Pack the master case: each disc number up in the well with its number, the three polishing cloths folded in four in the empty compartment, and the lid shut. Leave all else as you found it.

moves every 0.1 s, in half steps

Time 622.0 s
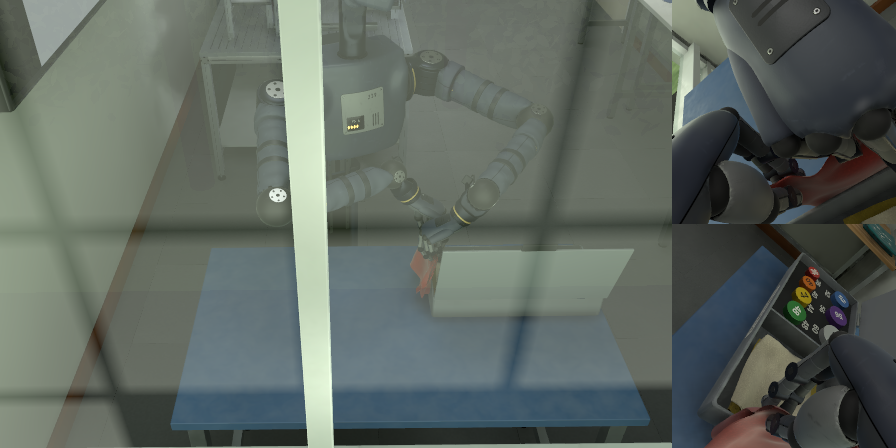C537 R560780607500600500600500500000t514536625i525549625m507551625r490543556l478542551e463730569 L560780583500600500600500500000t514462626i525448626m507448626r490457556l478458551e629717642

R549534502500502500500 L549534502
R551534501 L551532501
R551532501e547512511 L551532501
R550530500 L550530500
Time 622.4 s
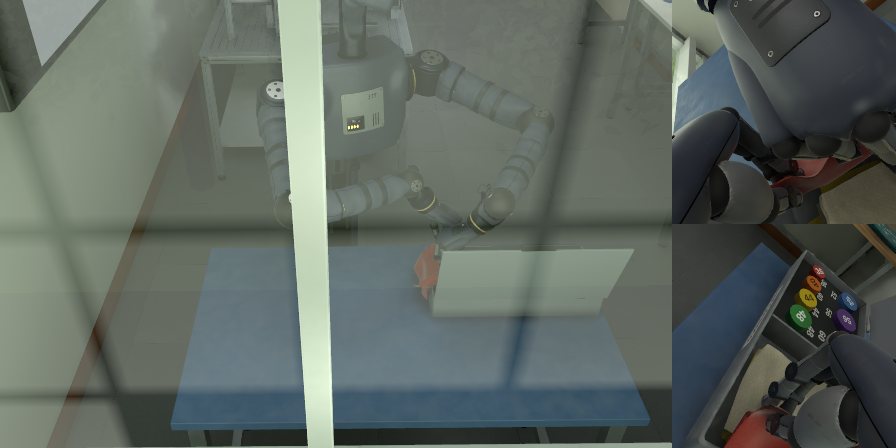C537 R570786607499600500600501500000t514536625i525549625m507551625r490543556l478542551e473734571 L570786583499600500600501500000t514462626i525448626m507448626r490457556l478458551e631721647

R548526500 L548528500
R544526501 L548526500
R544526499498500501500 L544526499e505506511
R542526500499500502500 L541526498499502504500e502508508
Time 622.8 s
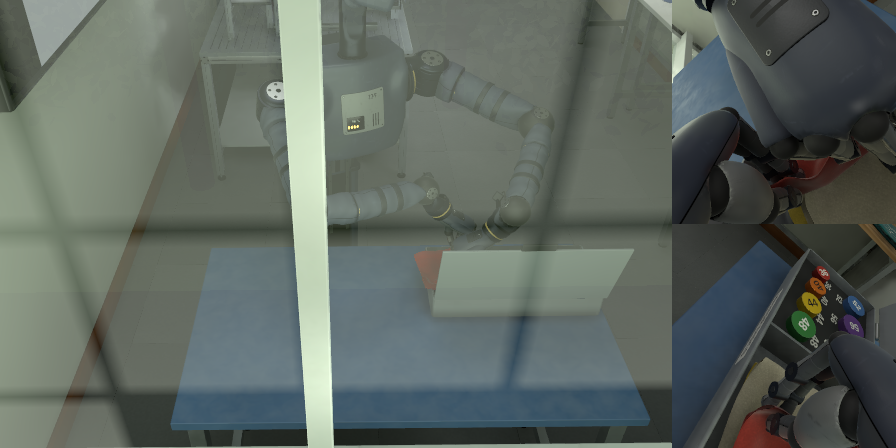C537 R580792607499600500600501500000t514536625i525549625m507551625r490543556l478542551e482736574 L580792583499600500600501500000t514462626i525448626m507448626r490457556l478458551e632723650

R540524501501500504500 L539524499500502506500
R535524500501500504500 L537526499500500506500
R534526500499500504500 L535526500500498508500
R532526501499500504500 L534526500500500508500
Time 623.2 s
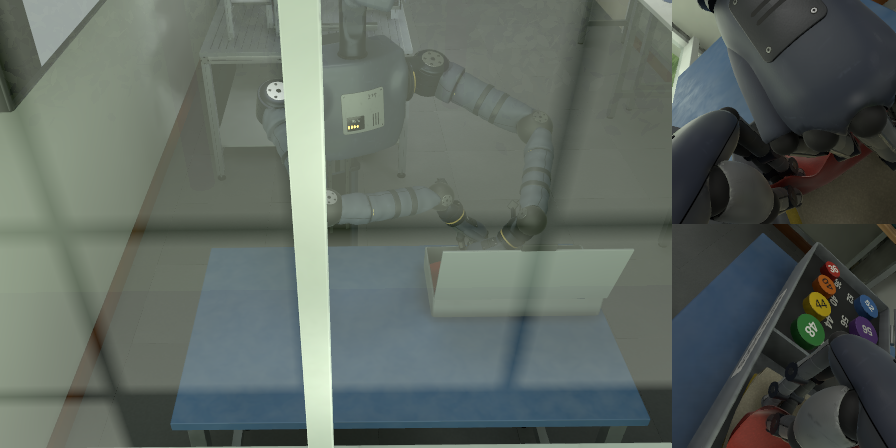C537 R589799607495600500600505500000t513536625i525549625m507551625r490543556l478542551e491738578 L589799583493600500600507500000t514462626i525448626m507448626r490457556l478458551e632727652

R529522500 L529524500500500506500
R525520499499500502500e523514520 L525522499500500506500
R519518501e519520521 L519518501
R515516500501500502500e514520519 L515516500501500502500
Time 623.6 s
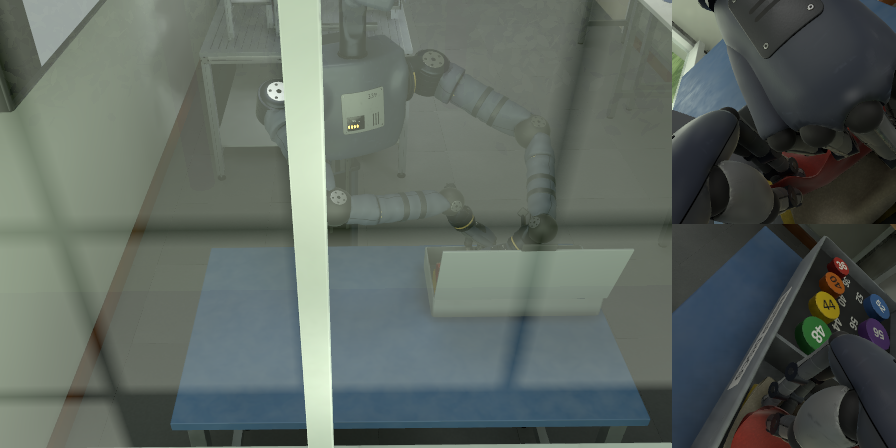C537 R594803607493600500600507500000t513536625i525549625m507551625r490543556l478542551e496741583 L594803583489599500599511500000t514462626i525448626m507448626r490457556l478458551e631730652

R513512500501500502500e510514514 L510512499
R508510500 L508508500
R504504501 L504504499498500501500
hold
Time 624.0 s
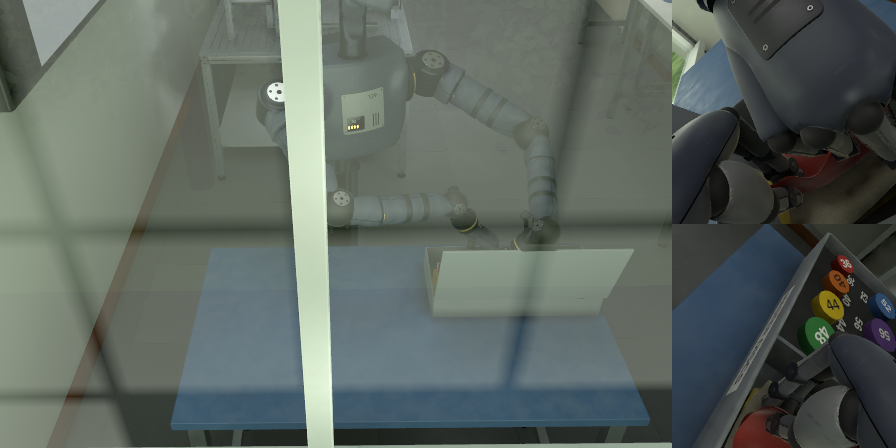C537 R595805607492600500600508500000t513536625i525549625m507551625r490543556l478542551e498743585 L595805583488599500599512500000t514462626i525448626m507448626r490457556l478458551e631732652

hold
hold
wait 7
Rt504527488i496492496m498490494r499499501l500500501 Lt504471488i495514495m499511493r500500501l500500501
Rt503510495i498505500m499503498l501498504 Lt502490495i499497500m500498497r500501502
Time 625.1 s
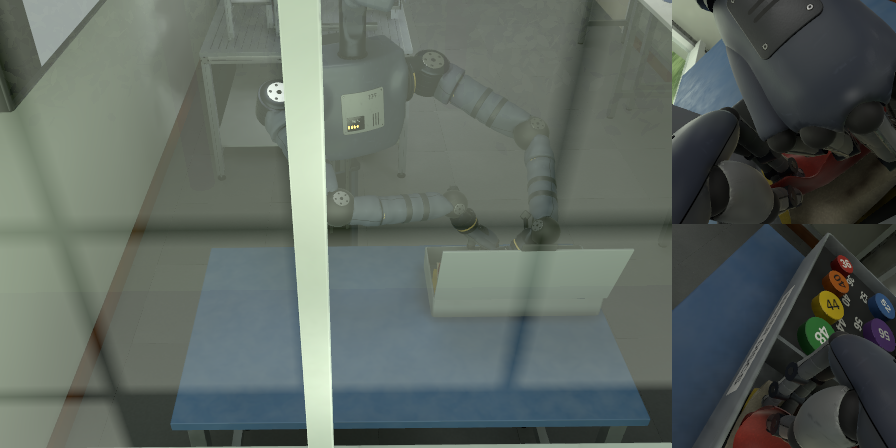C537 R595805607492600500600508500000t513536625i525549625m505551625r490543556l478542551e498743585 L595805583488599500599512500000t514462626i524447626m508448626r490457556l478458551e631732652

Rt502491499i499518501m500517500r500496506l501498506 Lt501510499i500485500m499484499r500502506l501502505
Rt502484500i500519501m501519500r500498509l501498506 Lt501517499i500482499m499482500r500502509l501502508
Rt501481502i499519500m501518501 Lt500521500i500482498m499482500
Rt500490500i499509499m501508500l500499503 Lt500511500i500491499m500492500
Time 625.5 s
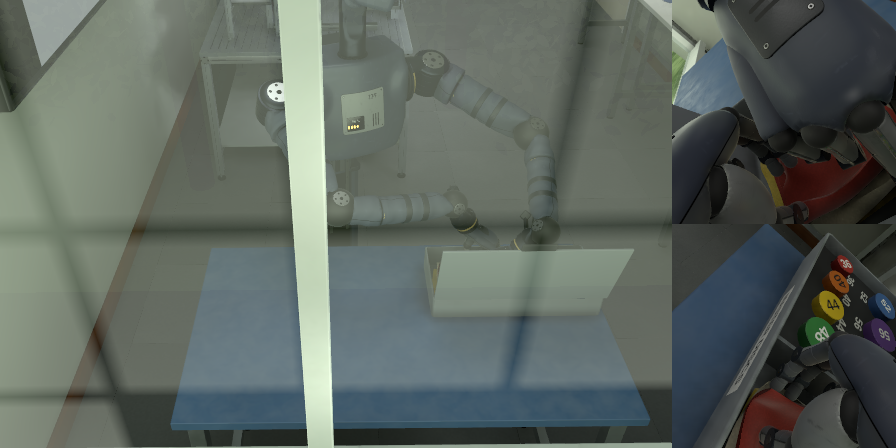C537 R595805607492600500600508500034t515522625i524571626m506572625r490540565l479539558e498743585 L595805583488599500599512500035t515478624i524428625m507428625r490460565l479461559e631732652

Rt500497500r500500502l500500502 Ll500500501
hold
Li500501500
hold
Ri500500501
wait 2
R502496499 L501496502
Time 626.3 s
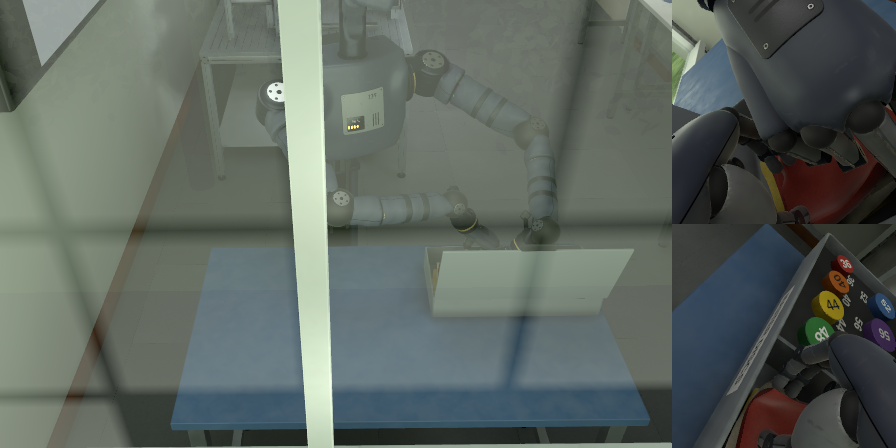C537 R595805607492600500600508500036t515521624i523573626m507573625r490540566l478539560e498743585 L595805583488599500599512500037t515479624i524428625m507427625r490460566l478461559e631732652

R502492499 L502492501
R504488501 L504488501
R504486501 L506486500
R506482500 L506482500
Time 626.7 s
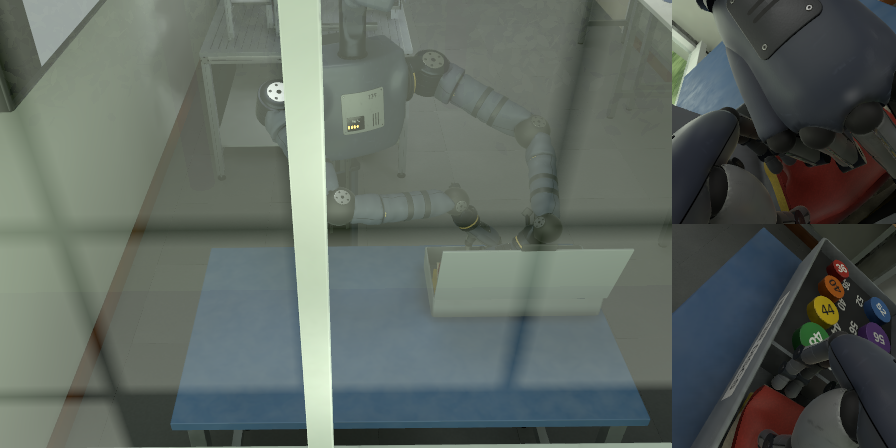C537 R596802607492600500600508500036t515521624i523572626m507573625r490540566l478539560e499742585 L596802583488599499599512500037t515479624i524428625m507427625r490460566l478461559e632731653

R504478501 L504478501
R504476501499500498500 L504476501
R504474501 L504474499501500498500
R500470500499500496500 L499470498501500496500e508474498
